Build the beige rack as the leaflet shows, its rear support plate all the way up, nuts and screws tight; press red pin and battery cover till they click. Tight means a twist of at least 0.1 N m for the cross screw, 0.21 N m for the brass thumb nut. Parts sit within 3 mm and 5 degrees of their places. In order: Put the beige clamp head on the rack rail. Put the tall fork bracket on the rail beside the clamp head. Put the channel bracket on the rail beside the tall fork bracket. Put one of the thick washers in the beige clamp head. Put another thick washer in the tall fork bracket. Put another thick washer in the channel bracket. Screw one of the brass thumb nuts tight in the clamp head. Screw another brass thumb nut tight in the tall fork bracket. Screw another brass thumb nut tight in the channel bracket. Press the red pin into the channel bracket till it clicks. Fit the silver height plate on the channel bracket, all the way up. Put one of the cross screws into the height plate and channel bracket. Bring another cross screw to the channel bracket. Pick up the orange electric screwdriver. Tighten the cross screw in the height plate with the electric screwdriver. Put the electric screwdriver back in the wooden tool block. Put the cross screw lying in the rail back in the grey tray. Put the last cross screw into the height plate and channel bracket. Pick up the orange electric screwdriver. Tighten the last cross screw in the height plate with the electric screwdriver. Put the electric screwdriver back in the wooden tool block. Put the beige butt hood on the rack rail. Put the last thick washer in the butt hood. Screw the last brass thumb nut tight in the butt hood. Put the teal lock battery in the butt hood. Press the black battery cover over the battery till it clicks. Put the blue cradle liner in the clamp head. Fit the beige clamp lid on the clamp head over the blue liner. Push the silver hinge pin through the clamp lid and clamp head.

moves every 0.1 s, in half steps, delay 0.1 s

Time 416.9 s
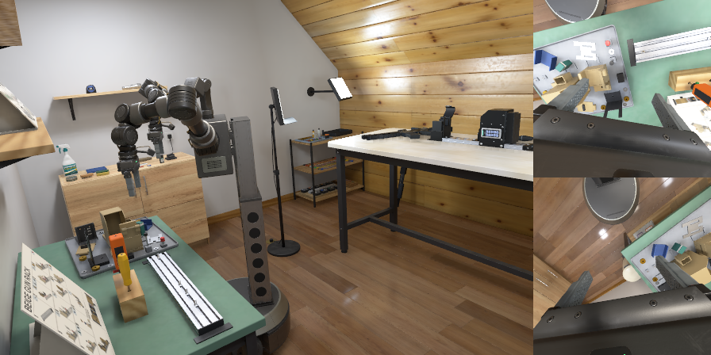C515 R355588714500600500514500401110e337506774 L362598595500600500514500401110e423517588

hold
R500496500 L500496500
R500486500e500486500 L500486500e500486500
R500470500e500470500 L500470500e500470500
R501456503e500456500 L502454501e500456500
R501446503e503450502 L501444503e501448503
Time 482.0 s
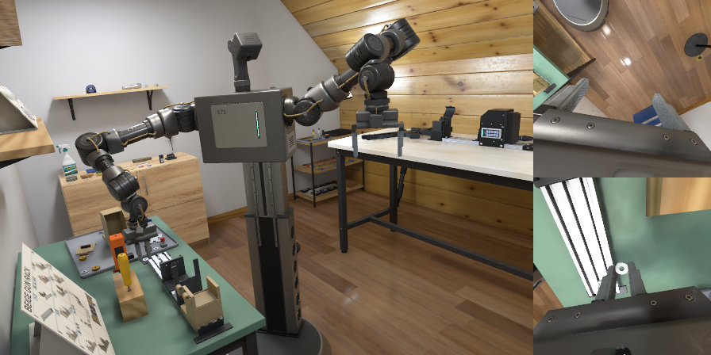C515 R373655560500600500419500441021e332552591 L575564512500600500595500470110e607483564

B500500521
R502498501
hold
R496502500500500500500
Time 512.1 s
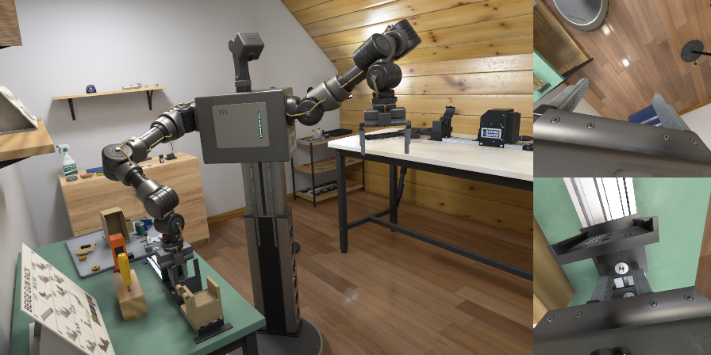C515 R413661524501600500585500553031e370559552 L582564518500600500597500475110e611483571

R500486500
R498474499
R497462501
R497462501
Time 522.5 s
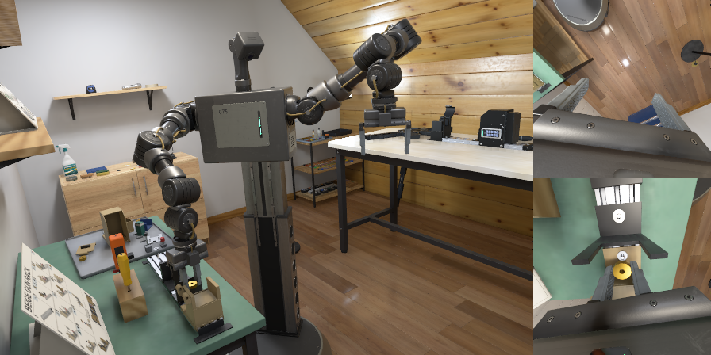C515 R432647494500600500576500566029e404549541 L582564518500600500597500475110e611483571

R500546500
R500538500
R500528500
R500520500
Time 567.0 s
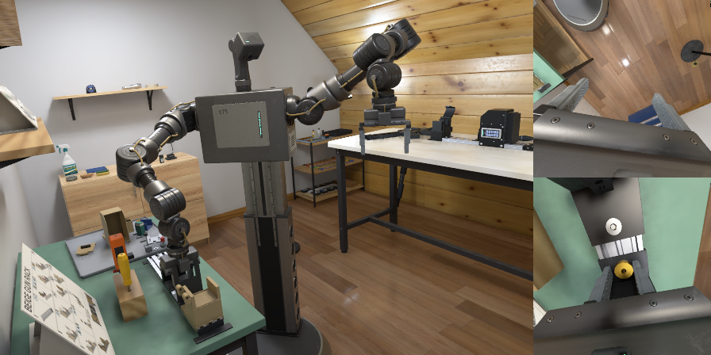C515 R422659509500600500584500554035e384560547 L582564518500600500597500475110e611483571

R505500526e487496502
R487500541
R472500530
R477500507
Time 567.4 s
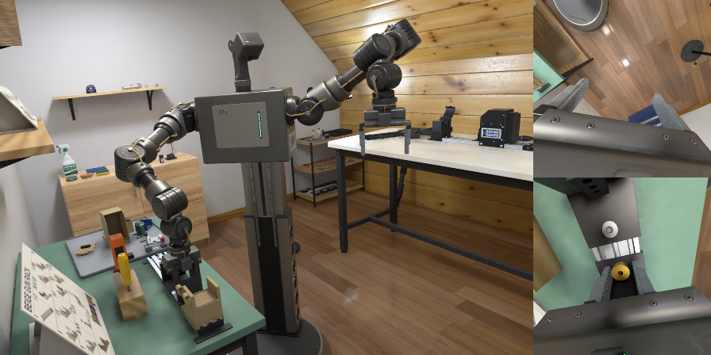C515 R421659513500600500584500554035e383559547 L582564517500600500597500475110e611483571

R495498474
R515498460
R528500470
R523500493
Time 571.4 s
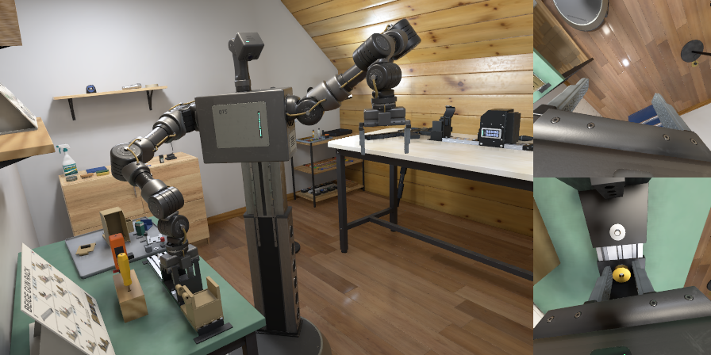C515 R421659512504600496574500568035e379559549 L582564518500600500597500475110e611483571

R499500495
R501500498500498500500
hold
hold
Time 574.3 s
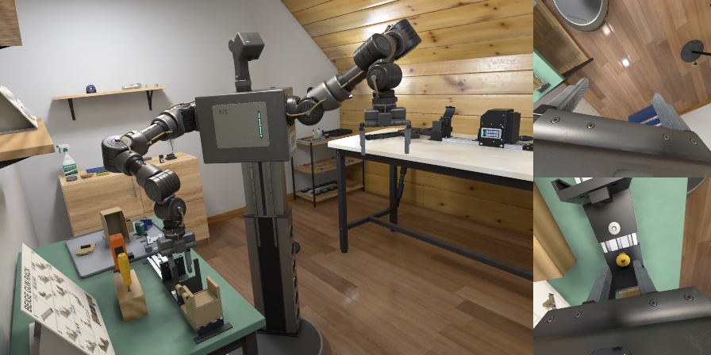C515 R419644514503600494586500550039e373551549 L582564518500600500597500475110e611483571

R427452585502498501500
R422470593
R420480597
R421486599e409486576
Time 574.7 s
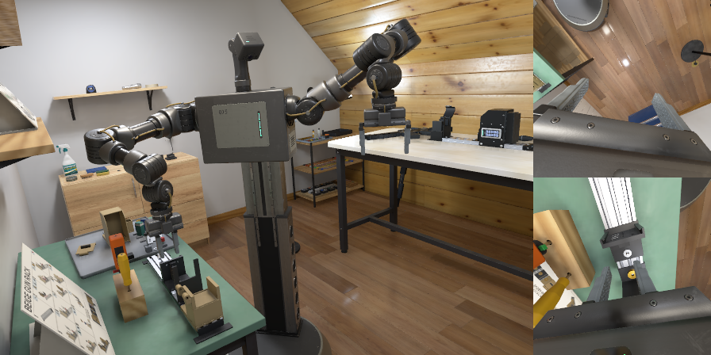C515 R406635530503600494586501551039e356545558 L582564518500600500597500475110e611483571

R421488599503500499500e416484580
R420488597e425470581
R420488597503498502500e425468585
R420486597e430470593
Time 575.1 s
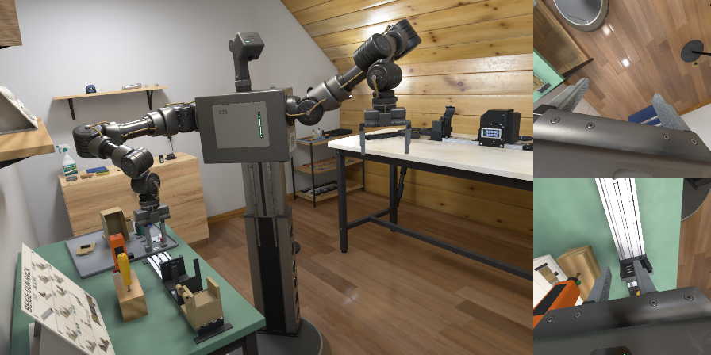C515 R391633548503600494586500551039e340542573 L582564518500600500597500475110e611483571

R421488599
R420486597
R420486597503500499500
R421486595
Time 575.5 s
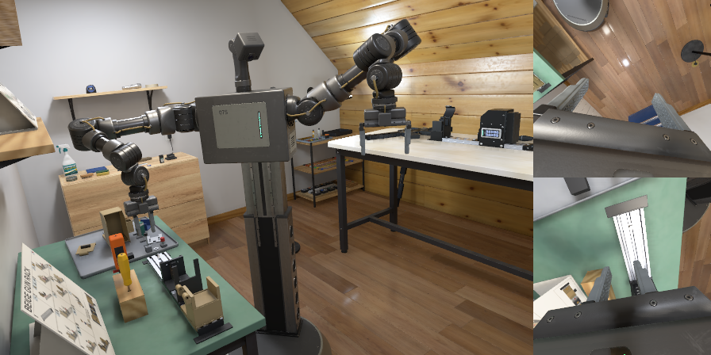C515 R375630567502600495586501552039e326538594 L582564518500600500597500475110e611483571

R421488595502500501500
R420488597
R423486596503500502500
R423486596
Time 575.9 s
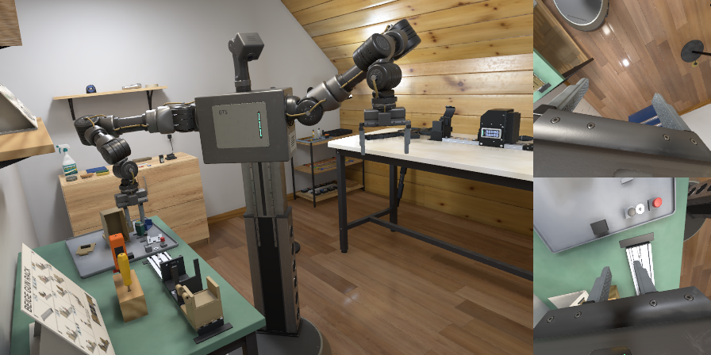C515 R360627585502600496585500552039e318537622 L582564518500600500597500475110e611483571

R421486595
R421486595
R423488596502498501500
R423488596e540494634
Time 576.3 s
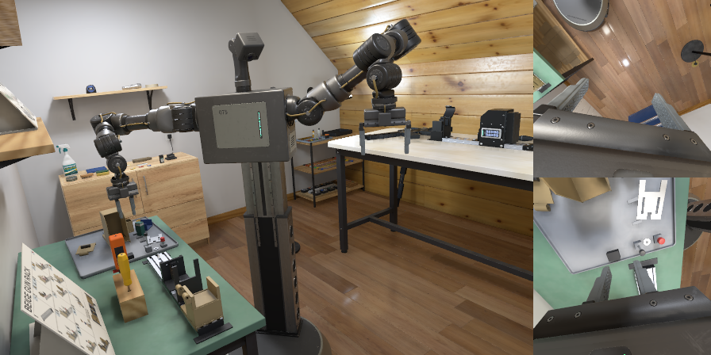C515 R345625603502600497585500552039e319538654 L582564518500600500597500475110e611483571

R423488596e545474619 Le500498500
R421488595e547454599
R419490596e546444582
R420492594501500503500
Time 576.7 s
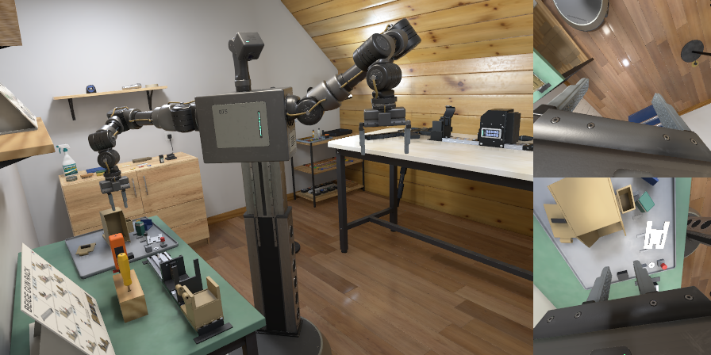C515 R330622622502600498585499553039e328534678 L582564518500600500597500475110e611483571

R417496597502500504500
R420498597
R420502597502498501500
R421502595e525492532
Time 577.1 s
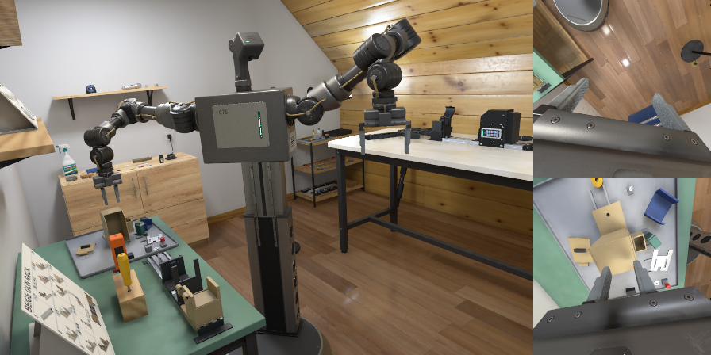C515 R315622641501600499585500553039e336527690 L582564518500600500597500475110e611483571

R421502595e518494520
R427518589502500501500e508500510
R435546580e497512498
R447576564e485530486
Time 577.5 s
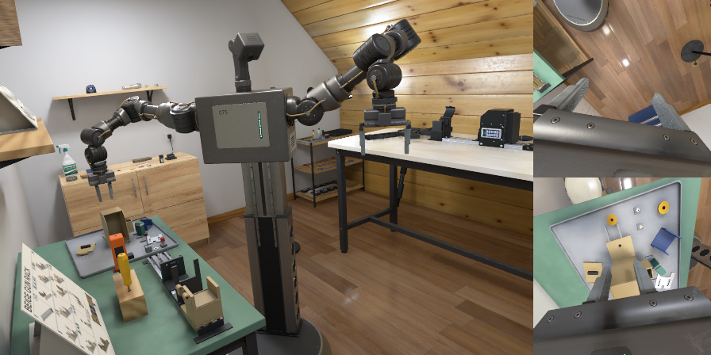C515 R300624658501600499585499553039e340525695 L582564518500600500597500475110e611483571

R458602550e477544479
R468610537501500503500
R472608530
R477594526
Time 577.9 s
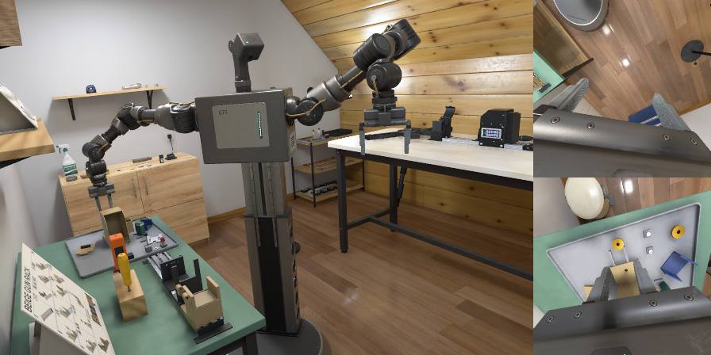C515 R292643668501600499584500553039e336533690 L582564518500600500597500475110e611483571

R481574519502500501500
R488548512
R495522504
hold
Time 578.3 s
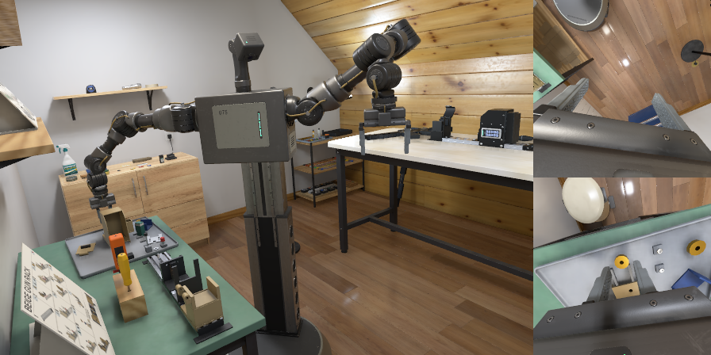C515 R289656672501600500585499553039e331540683 L582564518500600500597500475110e611483571

hold
hold
R500500500
R500500500500504500500
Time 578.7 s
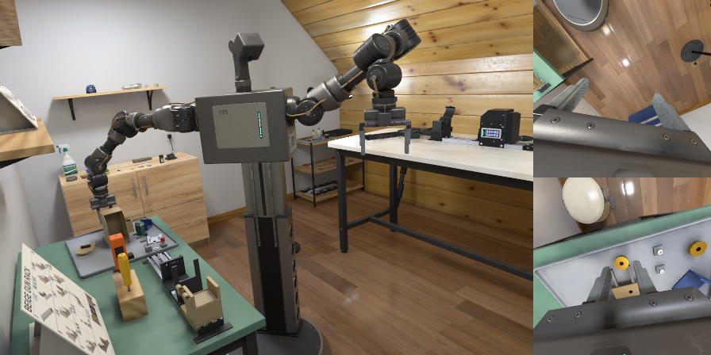C515 R289656672500600500585500553039e331541683 L582564518500600500597500475110e611483571

R498500499500510500500
R500498500500522500500
R500496500500532500500
R501496498500546500500
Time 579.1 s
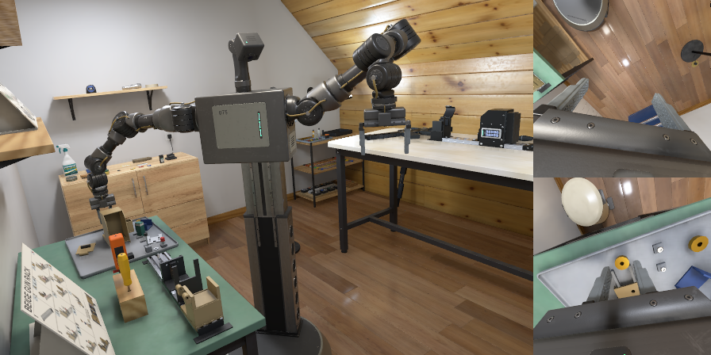C515 R289656672500600500589500545039e331541683 L582564518500600500597500475110e611483571

R501496498500560500500e510520515
R501496498500570500500
R499496497500574500500
R500498496500574500500
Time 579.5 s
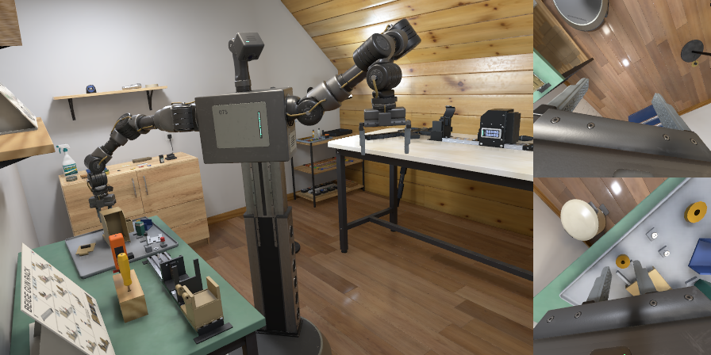C515 R289655672500600500600500507039e333544686 L582564518500600500597500475110e611483571

R502498497500576500500
R502500497500576500500
R501500498500576500500
R499502497500576500500
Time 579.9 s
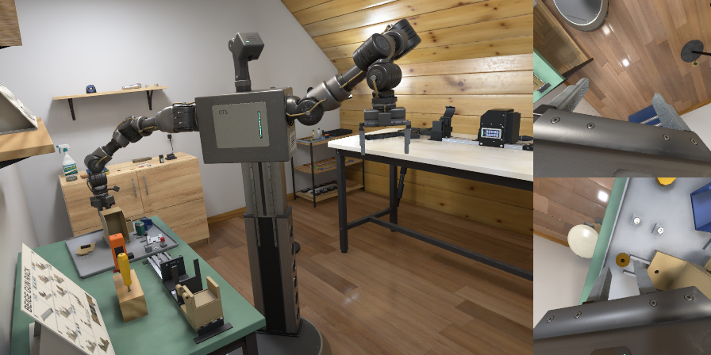C515 R289655671500600500590500457039e335548688 L582564518500600500597500475110e611483571

R501502498500576500500
R501504498500572500500e510530506
R501504498500564500500
R499504497500552500500
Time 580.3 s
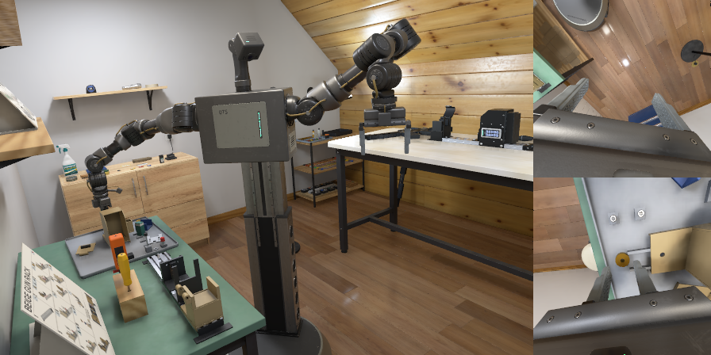C515 R289655671500600500559500419039e337552690 L582564518500600500597500475110e611483571

R500504500500538500500
R501502498500524500500
R500500500
hold
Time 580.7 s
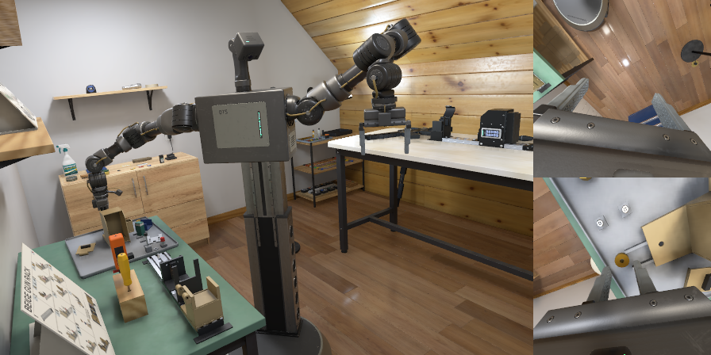C515 R289656670500600500539500408039e338556690 L582564518500600500597500475110e611483571

R500500500500500500500
hold
R500502500
R500512500
R500526500
R498538499e499534486
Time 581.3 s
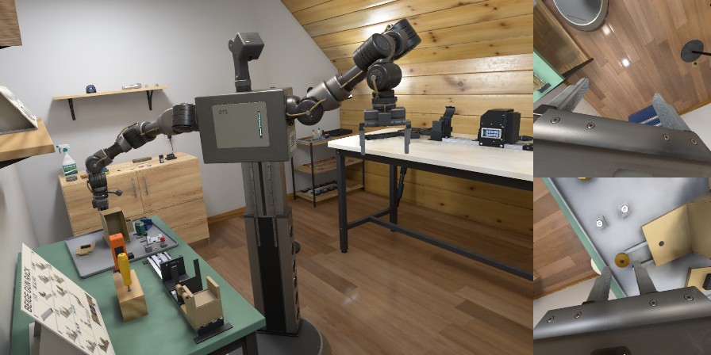C515 R289657670500600500538500408039e338556690 L582564518500600500597500475110e611483571

R499542502e502546485
R500538500e504546486
R500530500e502530489
R500516500e500518493
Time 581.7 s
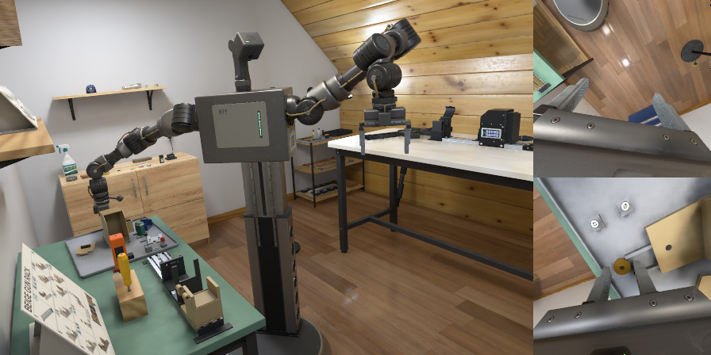C515 R289664670500600500538500408039e338563687 L582564518500600500597500475110e611483571

hold
hold
hold
R500500500500500500481
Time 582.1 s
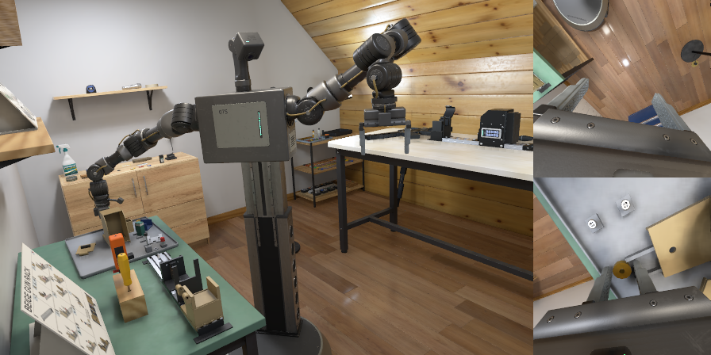C515 R289666670500600500538500408039e339565686 L582564518500600500597500475110e611483571

hold
hold
hold
R501496498
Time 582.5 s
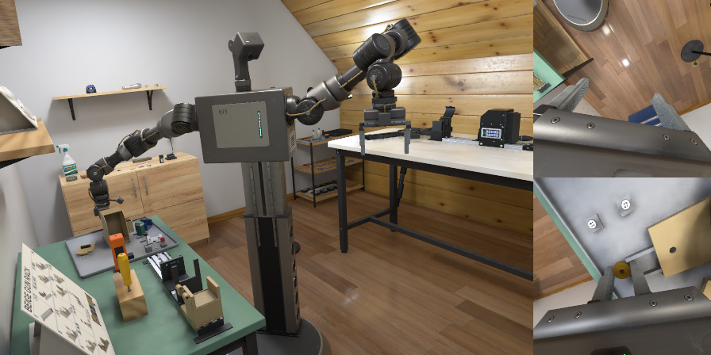C515 R289666670500600500538500408028e339565686 L582564518500600500597500475110e611483571

R501480498e502494508
R503458499e505482519
R505430496e507468527
R511408490501498498500e507454530
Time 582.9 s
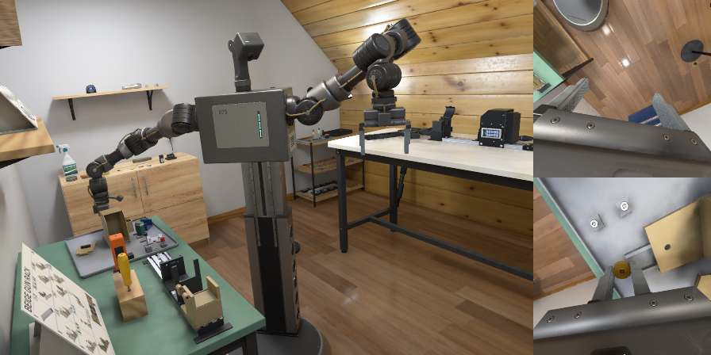C515 R289663670500600500538500408028e339564688 L582564518500600500597500475110e611483571

R515392483500496500500e504430533
R519388481500494500500e498406529
R522384476500494500500e495392523
R525386471499492497500e494394513
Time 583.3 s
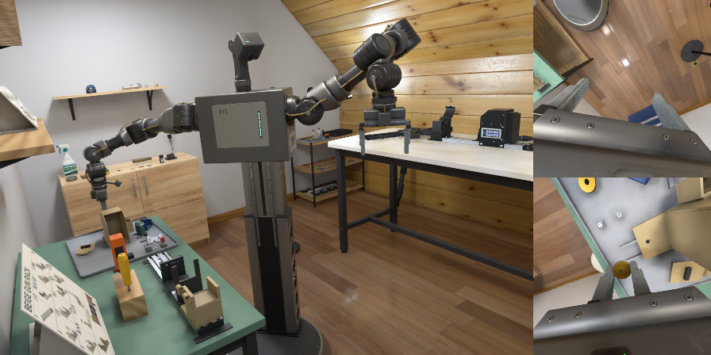C515 R292641667499600500541500409028e341552694 L582564518500600500597500475110e611483571

R536400456499488497500e499398506
R550420441499484497500e498410499
R566450423500480500500e492420483
R576474410498476499500e485444475
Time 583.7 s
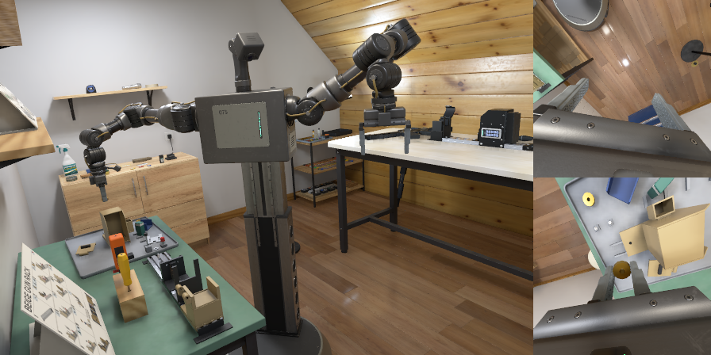C515 R299623658500600500548500412028e340532696 L582564518500600500597500475110e611483571

R583494405499474497500e480476471
R581498404499474497500
R578502407498476499500
R578502407498476499500e465522453
